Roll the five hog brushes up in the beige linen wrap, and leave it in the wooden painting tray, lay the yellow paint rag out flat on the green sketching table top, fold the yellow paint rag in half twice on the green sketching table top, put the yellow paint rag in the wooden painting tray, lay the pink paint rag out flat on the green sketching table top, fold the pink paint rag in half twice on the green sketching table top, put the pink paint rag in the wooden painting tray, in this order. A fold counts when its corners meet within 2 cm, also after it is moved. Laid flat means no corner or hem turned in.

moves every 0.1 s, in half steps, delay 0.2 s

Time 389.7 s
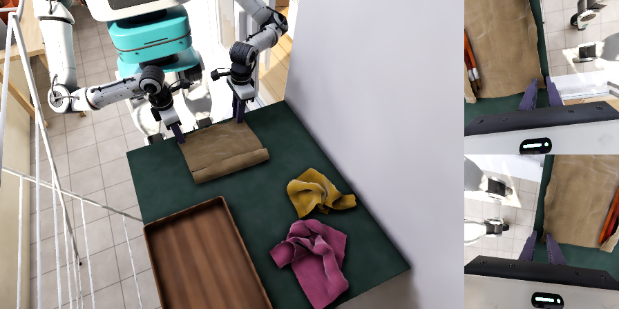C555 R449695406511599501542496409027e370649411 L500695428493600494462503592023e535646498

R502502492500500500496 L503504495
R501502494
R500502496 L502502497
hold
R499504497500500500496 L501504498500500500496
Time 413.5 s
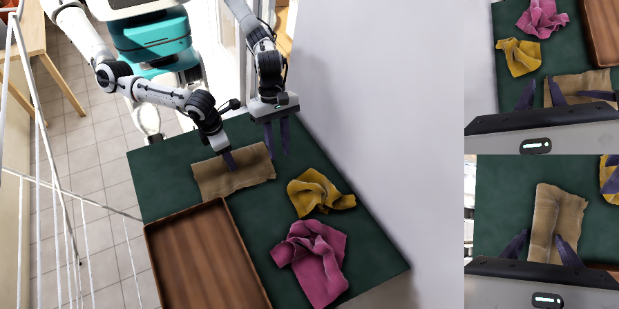C555 R492691380523597504536496407074e412631415 L530671370515591461407499462033e521640466

R501508498
R503502495500500500485
R502502492
R503500490498500499489
R504500489
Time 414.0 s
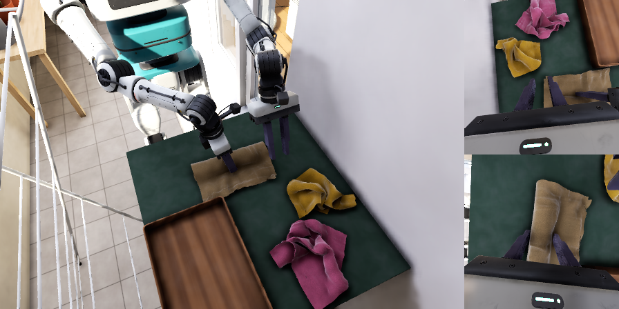C555 R492694380523597505537496407060e413631415 L530671370515591461407499462033e521640466

R505500491500500500490
R504500493500500500490
hold
hold
R500500500500500500490
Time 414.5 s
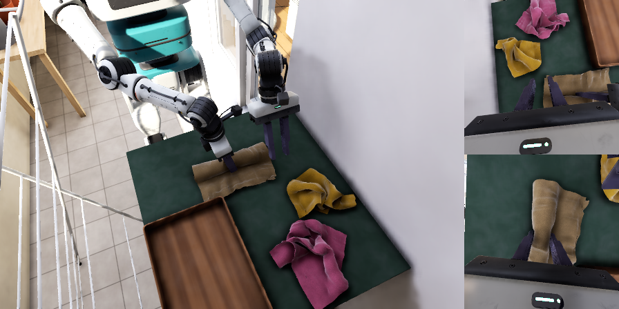C555 R493694378523597505537496407042e414629415 L530671370515591461407499462033e521640466

R498502499500500500490
R500500500500500500490
hold
R498502499500500500490
R500500500500500500490
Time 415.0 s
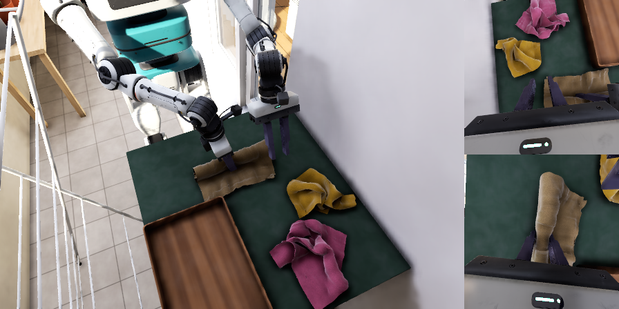C555 R493694378523597504536495407032e414629415 L530671370515591461407499462033e521640466

R500500500500500500490
hold
R500502500500500500490
R500502500500500500490
R500500496500500500490
